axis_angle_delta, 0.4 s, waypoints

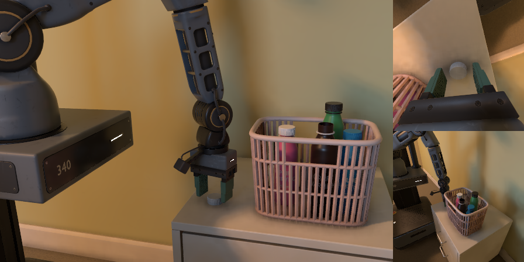R 339 269 27, 0 0 -100, -96 27 0, 56. Camera 572 -538 408, -31 91 -27, 95 31 -4

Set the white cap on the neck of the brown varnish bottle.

position: 0.0 0.0 -1.1; rotation: 0.52 -0.75 -0.39 0.1
